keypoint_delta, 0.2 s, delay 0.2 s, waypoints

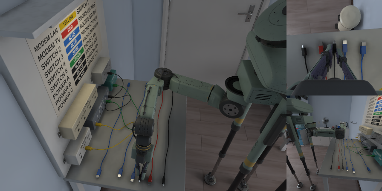R -9 859 454, -6 97 -25, -97 0 24, 11. Base. Camera 894, 0 67 75, 100 0 0

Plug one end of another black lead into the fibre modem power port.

R485461517474500504499500508 B500500500
